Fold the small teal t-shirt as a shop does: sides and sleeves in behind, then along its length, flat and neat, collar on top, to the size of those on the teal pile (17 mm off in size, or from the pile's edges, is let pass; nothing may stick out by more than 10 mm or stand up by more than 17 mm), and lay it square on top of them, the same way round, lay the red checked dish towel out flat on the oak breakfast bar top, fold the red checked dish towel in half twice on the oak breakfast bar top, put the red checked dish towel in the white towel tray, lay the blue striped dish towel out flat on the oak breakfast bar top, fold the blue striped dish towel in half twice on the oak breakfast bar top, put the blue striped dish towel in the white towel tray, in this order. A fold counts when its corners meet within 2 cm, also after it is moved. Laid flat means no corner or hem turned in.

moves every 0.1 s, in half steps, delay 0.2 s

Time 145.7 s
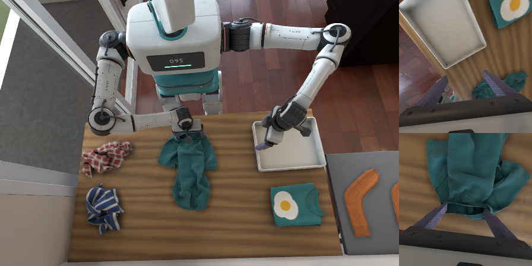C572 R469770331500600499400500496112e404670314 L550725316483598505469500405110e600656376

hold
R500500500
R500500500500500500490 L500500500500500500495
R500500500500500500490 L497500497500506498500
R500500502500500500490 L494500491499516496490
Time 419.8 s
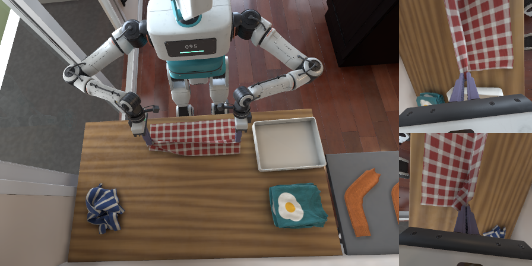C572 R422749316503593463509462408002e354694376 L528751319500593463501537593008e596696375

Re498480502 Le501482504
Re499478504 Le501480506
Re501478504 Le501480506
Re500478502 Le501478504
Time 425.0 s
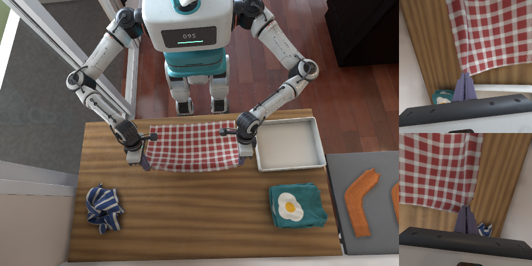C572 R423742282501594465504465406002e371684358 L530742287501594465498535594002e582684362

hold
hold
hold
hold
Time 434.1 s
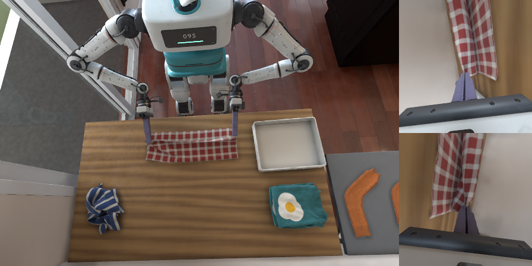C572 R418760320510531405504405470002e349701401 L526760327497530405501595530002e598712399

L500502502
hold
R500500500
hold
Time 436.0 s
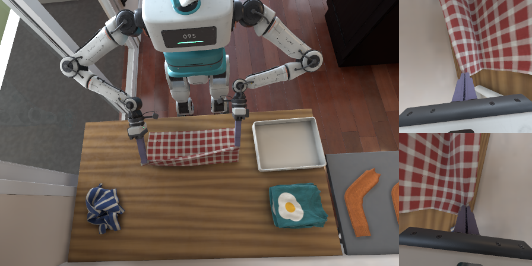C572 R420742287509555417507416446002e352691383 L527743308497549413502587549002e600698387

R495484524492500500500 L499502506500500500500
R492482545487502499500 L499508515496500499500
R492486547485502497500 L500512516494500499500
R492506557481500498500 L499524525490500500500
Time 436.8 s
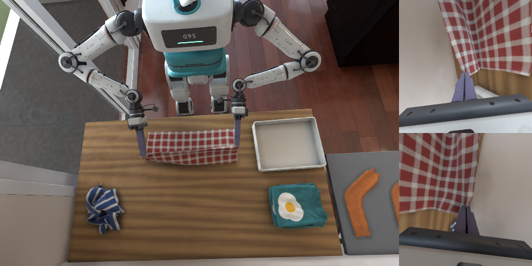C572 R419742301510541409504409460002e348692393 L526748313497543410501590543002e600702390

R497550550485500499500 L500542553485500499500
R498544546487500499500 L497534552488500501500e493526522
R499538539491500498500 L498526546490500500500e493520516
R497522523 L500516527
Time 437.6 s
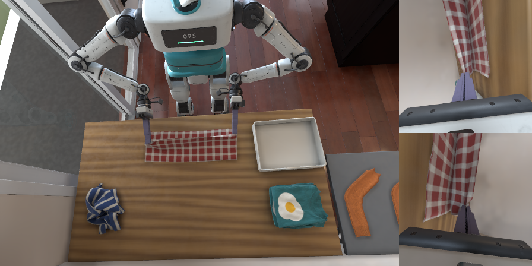C572 R418757317511526404502403474002e349702401 L526761329496529404501596529002e598713400

hold
L500500502
R500500500500500500510 L500500502500500500510
R500500500500500500506 L500500502500500500506
R498502500500500500508 L500500502500500500509
hold
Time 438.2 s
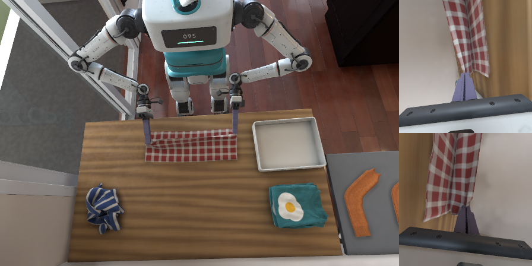C572 R418758317511526404502403474002e349702401 L526761329496529404501596529002e598713400

R500502502500500500508 L500502502500500500506
R501502504 L498502502
R501502504 L499500504
R500502516504500501500 L499498515502500502500
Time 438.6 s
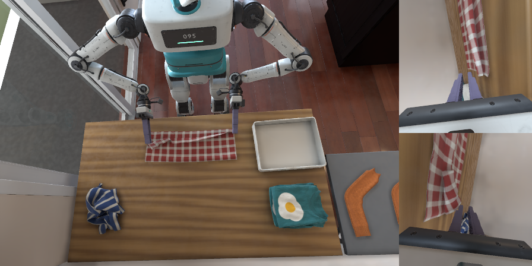C572 R418758318511526404502403474016e349702401 L526761330496529404501596529016e598713400

R498502535511500502500e491482504 L500498527508500500500
R498500546513500501500 L500496535512500499500
R496500548513500501500 L498496535512500499500
R496502548515500503500 L500496535512500499500
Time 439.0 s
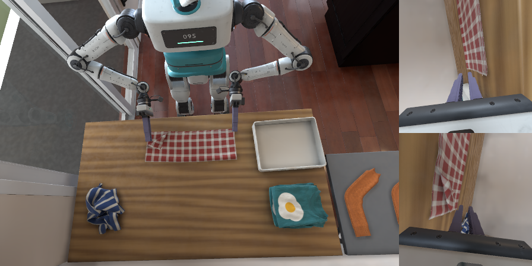C572 R418758322510530405503405470016e348700402 L526761333496532405501595532016e599712401

R498502548515500503500 L500496535512500499500
R498502548515500503500 L498496535512500499500
R498502548515500501500 L498498535512500499500
R499500533510500500500 L499498525508500500500
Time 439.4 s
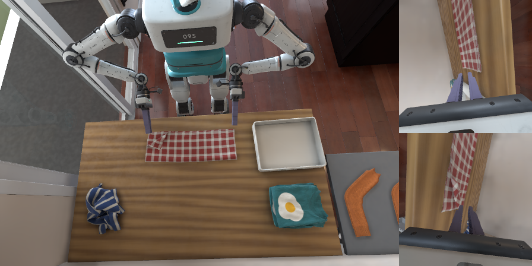C572 R417758333510540409505408460016e345695406 L526760341496541409501591541016e601711404

L500500510
hold
hold
R507504486512494506500
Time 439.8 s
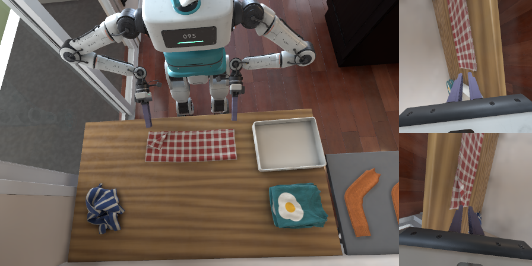C572 R417759340510547412505412453016e344693408 L526759347496546411502589546016e601710406

R512506473525490511497
R516506470529488512500
R518506471529486512500
R518506471529486510500
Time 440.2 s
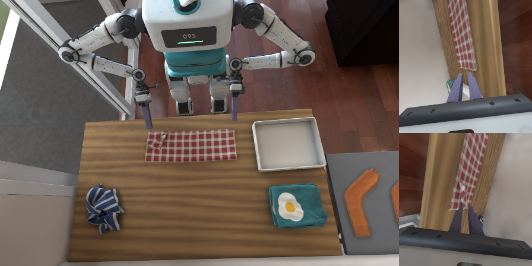C572 R418759336511555417510417445016e344691406 L526759346496546411502589546016e601710406

R516508470531488510497
R516508470531488511500
R518508471531486511500
R519508473531486511500
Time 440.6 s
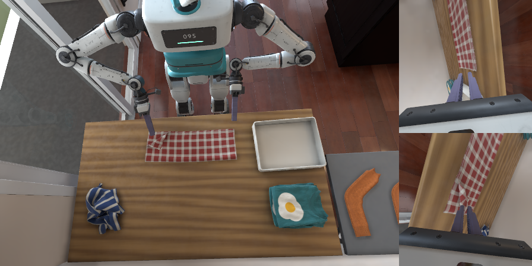C572 R422761329513573433523432430010e345690398 L526759346496546411502589546016e601710405

R517506474529488510500e529498438
R517508474529488510500
R516508472529486512503
R518506471529486512500
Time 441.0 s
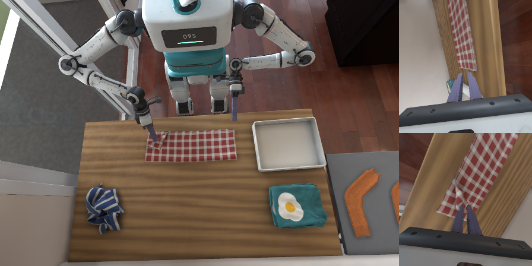C572 R426762323512587453536452420010e351690386 L526759346497546411502589546016e601710405

R516506472529488512497
R516506472529488512500
R518506471529488512500
R518506469529488510500
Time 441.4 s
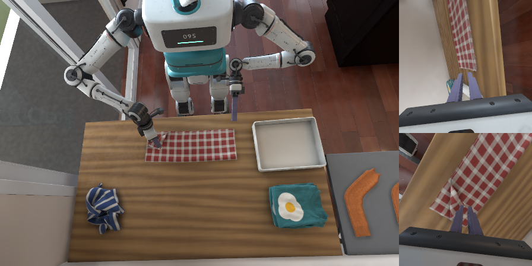C572 R430764315507597478549478416013e363691368 L526759346497546411502589546016e601710405

R514508472527488510500
R509520484516492507500
R503534495
R498540500
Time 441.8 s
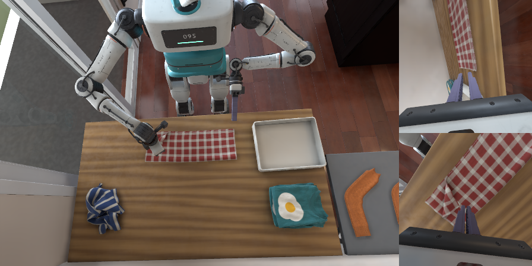C572 R433765310501600498557498418004e375691358 L526759346497546411502589546016e601710405

R496536501
R490524512
R481508525
R476500532
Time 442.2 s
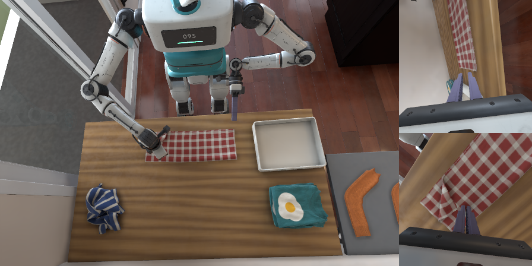C572 R433773309500600500558500418004e377694358 L526759346496546411502589546016e601710405

R476498530
R478500530
R478500530
R478500530
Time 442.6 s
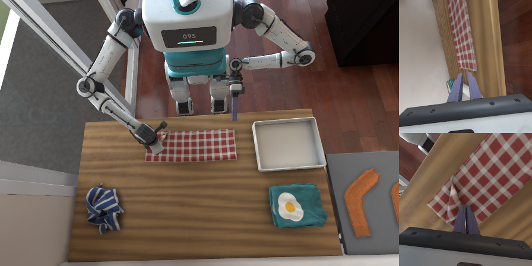C572 R429774315500600500558500418004e371694362 L526759346496546411502589546016e601710406

R478500531e475486518
R478500531e476488520
R478498530502500500497 L500500500
R478500530
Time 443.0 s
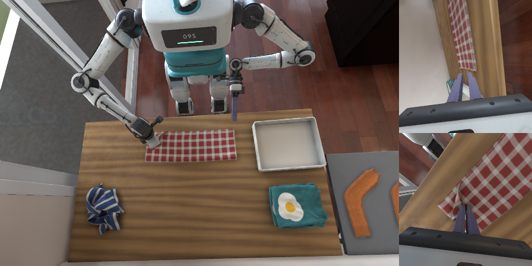C572 R424774323500600499558500418004e364692368 L526759346496546411502589546016e601710406

R478500530
R478496530
R479494527
R479494527500500500507
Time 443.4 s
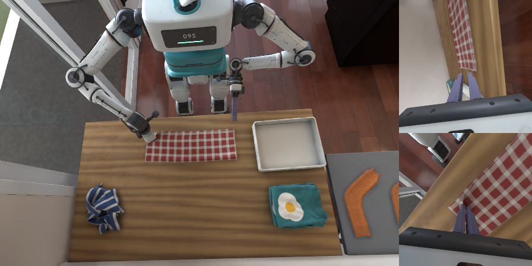C572 R418773330500600500558500418001e358691374 L526759346496546411502589546016e601710406

R483488526
R493468516
R505446505
R510436500
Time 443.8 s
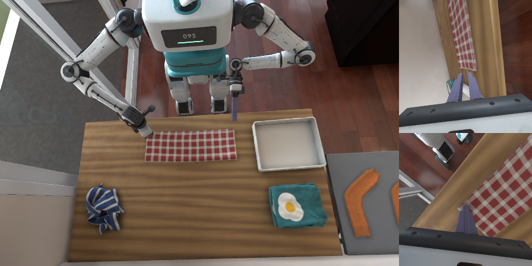C572 R415772335500600500558500418000e355689378 L526759346496546411502589546016e601710406

R508440500
R504462501
hold
hold
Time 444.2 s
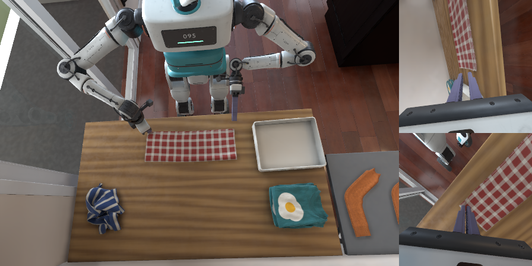C572 R416759336500600500558500418004e354685377 L526759346496546411502589546016e601710406

hold
R507516484500498500500
R511530469500496500500
R512534462500496500500
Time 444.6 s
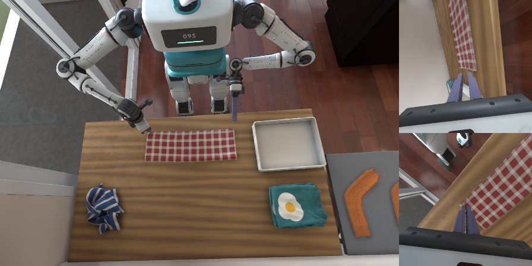C572 R416757336500600500558500418004e354684377 L526759346496546411502589546016e601710406

R509536467500496500500
R503550485
R496560501
R490540510
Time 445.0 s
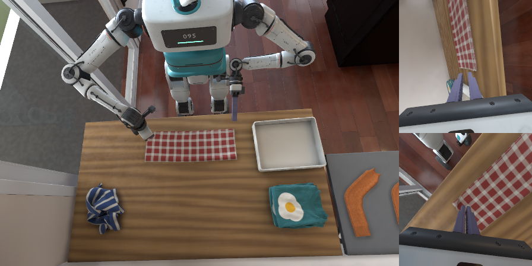C572 R419766328500600501560500420004e359689372 L526759346496546411502589546016e601710406

R487514517
R486502520
R486500520e485488514
R486502520
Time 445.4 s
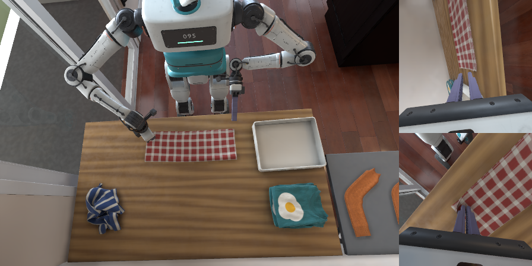C572 R417773331500600500560500420004e357691375 L526759346496546411502589546016e601710406

R485502518
R490506512
R495510505
R498508502
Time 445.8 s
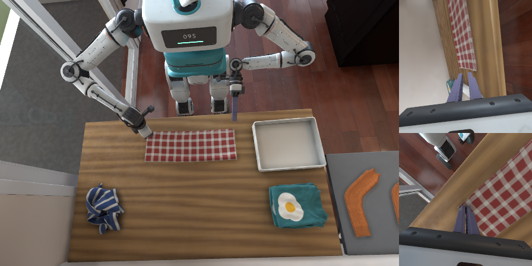C572 R414773335500600500560500420004e355689378 L526759346496546411502589546016e601710405

hold
hold
hold
hold
R498502500
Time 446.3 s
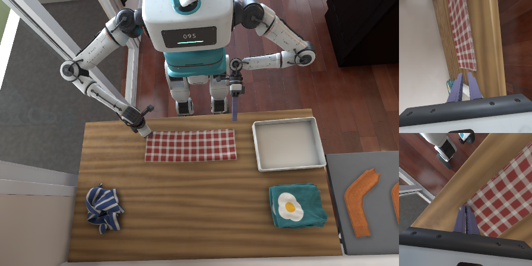C572 R414774335500600500560500420004e354689379 L526759346496546411502589546016e601710405

R498486500
R502468500
R516456497500504500500
R525454492500510500500
R531454491500512500500
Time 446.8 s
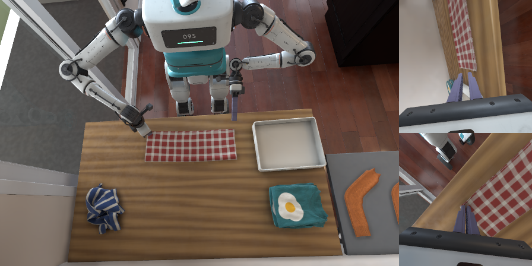C572 R414770335500600500560500420004e354688379 L526759346496546411502589546016e601710405

R531458493500510502500
R520474496
R506492499500502500500
hold
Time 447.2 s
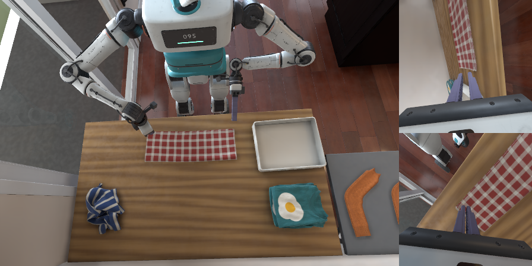C572 R421760333499600500554500416004e357687373 L526759346496546411502589546016e601710405

hold
R510502492500494500505 L497500486515496501503e495494477
R521502485500488500507 L492498475528494504506e493488459
R525504484500484500500 L490498472532494505500
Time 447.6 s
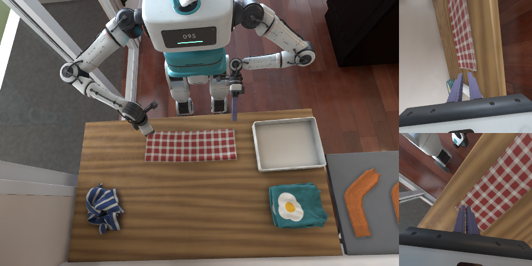C572 R421760333500600500554500416004e357687373 L526760346497548412501588548016e601710405

R526502486500484500511 L490498474534494505509
R526500486500486500500 L490496475534494505500
R525502484500486500504 L492498475533492503503
R523502485500486500500 L490500475533492503500
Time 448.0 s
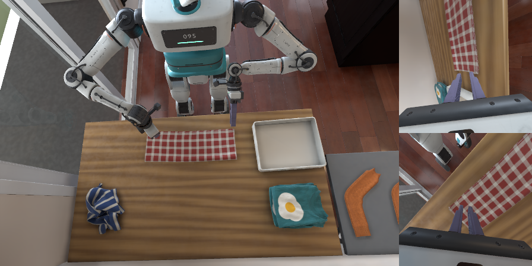C572 R427760329500600500564500423015e363688367 L523758339499570428495571570025e599707394

R523502485500486500504 L490500475532494505503
R525502484500484500500 L492500475532494505500
R525502484500484500503 L490498475534494505503
R525502484500486498500 L490498475533494503500
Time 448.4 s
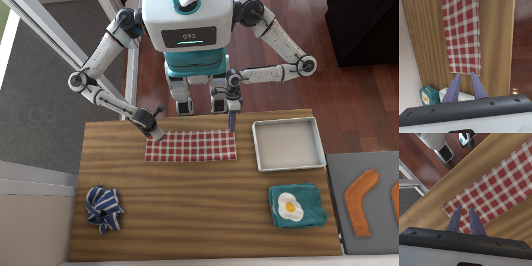C572 R432761326499600501573501431023e368689363 L521758333500585448489552585031e595704384

R526502486500486498504 L490498474531494503503
R524502487498486500500 L490498474532494505500
R523502485498486500504 L490500475532494505503
R525502484500486500500 L490500475532494505500
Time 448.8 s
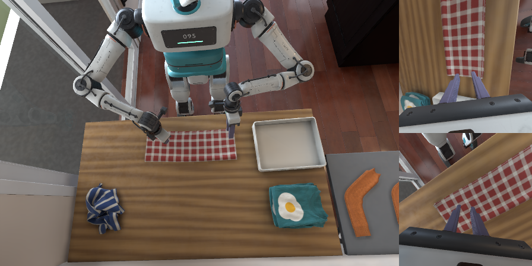C572 R437761323500600500579500439030e371689360 L519757328500595468485532593037e590702377

R526502486500486500503 L487498476530492504503
R524502487500486500500 L475498489515480505500
R523500485500486498504 L462502504501470506503
R523500485500486498500 L457506512497466507500
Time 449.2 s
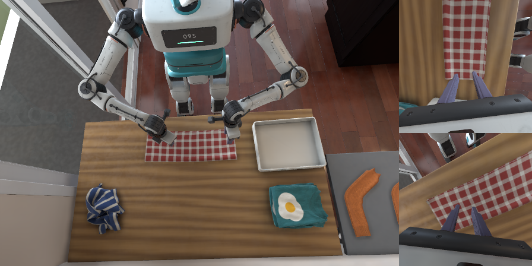C572 R443762320500600500585501448037e377690356 L516757322498599490477509597043e583700368

R525502484500486500504 L457506512495466507503
R526502486500484500500 L457506510495466505500
R524502487498484500503 L457506510497466505503
R524502487498486500500 L455504510497466507500e471514490
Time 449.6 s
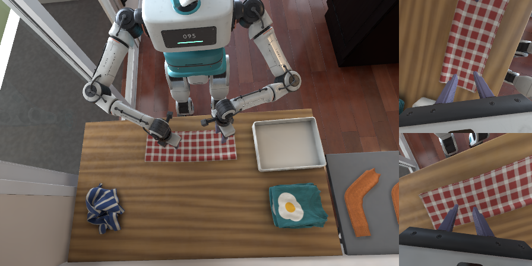C572 R448762316500600501591500458045e382690353 L507758325496599487452509588049e577704366

R523502485500486500504e526490486 L457504510495464507503
R523502485500486500500e524492488 L457504510495464505500
R526500486500486500503 L457506512497466505503
R526502486500486498500 L457506510497466507500
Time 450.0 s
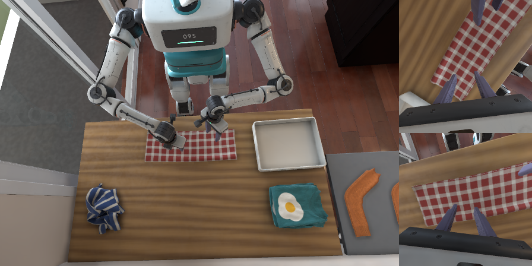C572 R454762312499600500595501470052e389689350 L496759327496598483428509569055e568709364

R523502485500486498504 L457506510497466507503
R523502485500486500500 L457504512497466507500
R524502487500486500504 L457504510495466505503
R526502486498486500500 L457506510495466505500
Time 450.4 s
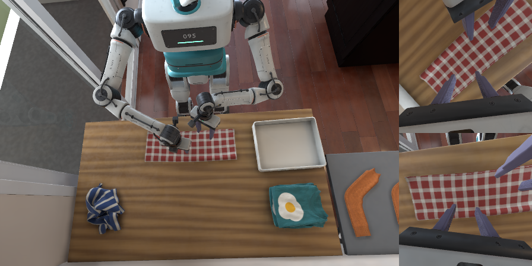C572 R459763309500600501598500480059e395689348 L487760330496598480412506547061e559714364

R525502484498486500503 L455506510497466507503
R523500485500486500500 L457504510497466507500
R524500487500486500504 L457504512497466507503
R524502487500486498500 L457504512495466505500
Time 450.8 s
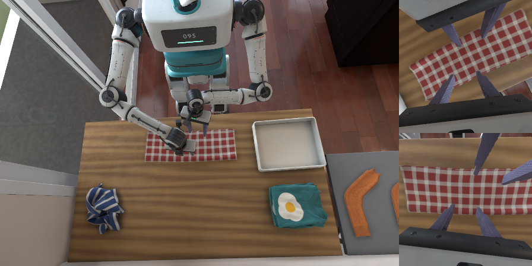C572 R465763306499600501600501491066e402689346 L477762332498597476402503522067e548718364

R521502485500486498500 L459504509495468505500
R512500491 L475502506499480504500
R505500497498498500500
hold
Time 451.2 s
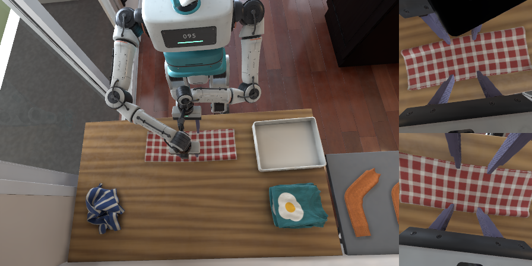C572 R469763303500600501600500500070e406689345 L469762334500596474400500501070e540721366

hold
R500518500 L500520498
R500538500 L499540496
R500546500 L501546496
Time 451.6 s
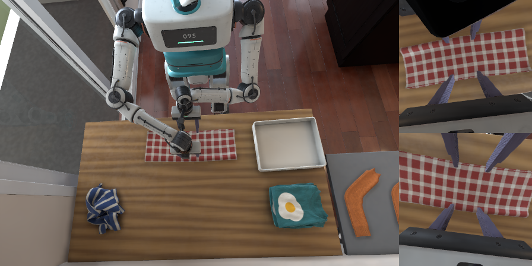C572 R469764303500600500600500500070e407689345 L469763334499597474400499500070e539721366

R500542500 L499540496
R500524500 L500524500
hold
R500500500
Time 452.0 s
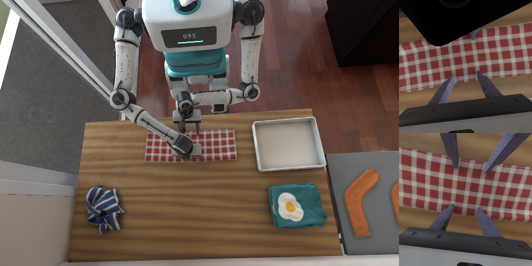C572 R469773303500600500600500500070e409694346 L469772333500597474400500500070e540724369

hold
L500502498
R500506500 L500508498
R500510500 L500512500
R500508500
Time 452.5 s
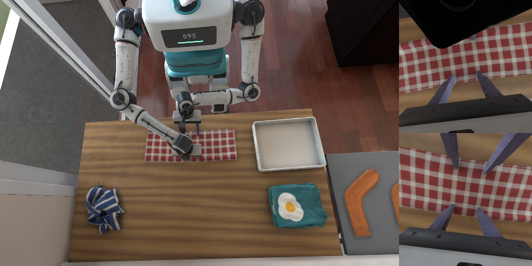C572 R469774303500600500600500500070e409694346 L469773333500597474400499500070e540724369

hold
L500506500500500500500
R500504500500500500490 L500504500500500500490
R500504500500500500490 L500504500500500500490
R500504500500500500490 L500504500500500500490
hold
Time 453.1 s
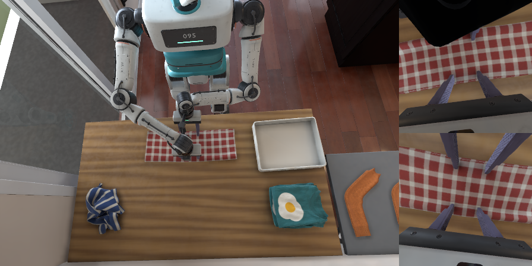C572 R469774303500600500600500500070e409694346 L469773333500596473400500500070e540724369

hold
hold
R498504500500500500493 L500504502500500500493
hold
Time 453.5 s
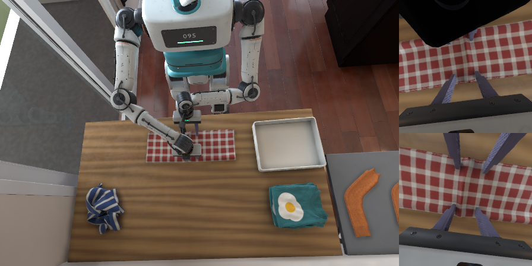C572 R469774303500600500600500500060e409694346 L469773333500596473400500500060e540724369

hold
hold
R500504500502500500492 L500504500502500502492
hold
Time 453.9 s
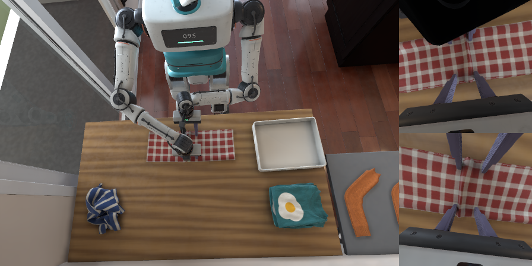C572 R469774303500600499600500500053e409694346 L469773333500596473400500500053e540724369

hold
hold
R500504500500500500492 L500504500500500500492
hold
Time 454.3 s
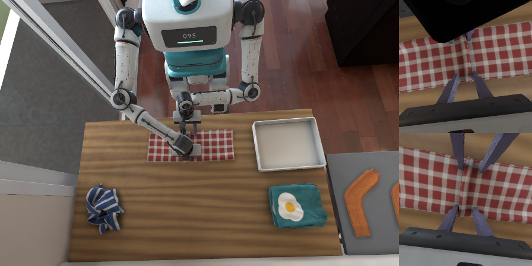C572 R469774303500600500600500500045e409694346 L469773333500596474400500500045e540724369

hold
hold
R500504500500500500492 L500504500500500500492
hold
hold
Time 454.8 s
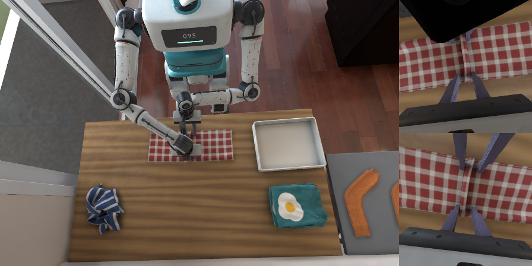C572 R469774303500600500600500500037e409694346 L469773333500596473400500500037e540724369

hold
R498504500500500500492 L498504500502500500492
hold
L500504502
hold
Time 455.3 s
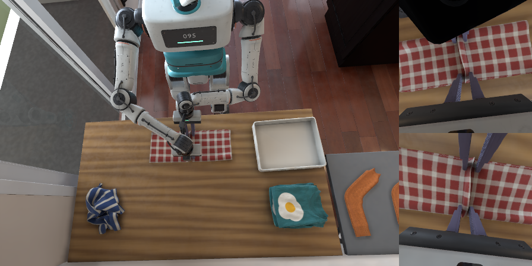C572 R469774303500600500600500500022e409694346 L469773333500596474400500500022e540724369

R500504500500500502492 L500504500500500500492
hold
L502504502
hold
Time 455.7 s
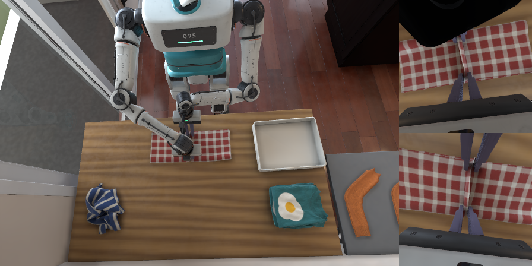C572 R469774303500600500600500500014e409694346 L469773333500596473400500500014e540724369

R498504500500500500494 L502504500500500500494
Le505496495
L502506502
L502506502502500500500
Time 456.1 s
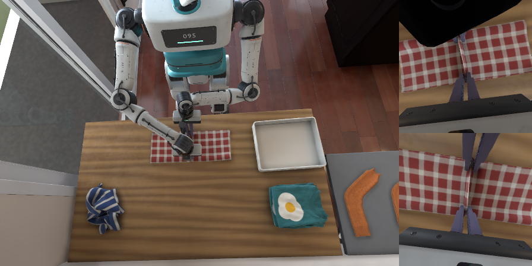C572 R469774303500600500600500500011e409694346 L469773333500596473400500500009e540724369

hold
hold
R498504500500500500495 L502506500502500500495
L502506500502500500495
